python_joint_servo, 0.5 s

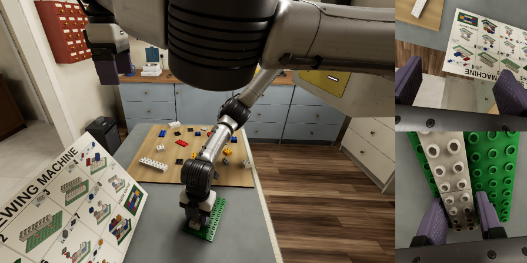R joints 38 -8 -71 65 33 -88 0, 426 137 25, 0 0 -100, -91 41 -1, 40. L joints 93 14 -78 70 88 -103 56, 614 49 443, 0 0 -100, 0 100 0, 94. Torso joints 479. Base. Camera 437 516 549, -3 -86 -50, -100 3 0
right.servo_j([0.672, -0.146, -1.235, 1.142, 0.578, -1.536, -0.001])
right.gripper.move(0.040)
left.servo_j([1.621, 0.241, -1.354, 1.215, 1.537, -1.802, 0.976])
left.gripper.move(0.094)
torso.move(0.479)
base.move(0.000, 0.000, 0.000)

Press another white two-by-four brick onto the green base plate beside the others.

right.servo_j([0.655, -0.051, -1.190, 1.364, 0.580, -1.669, 0.116])
right.gripper.move(0.076)
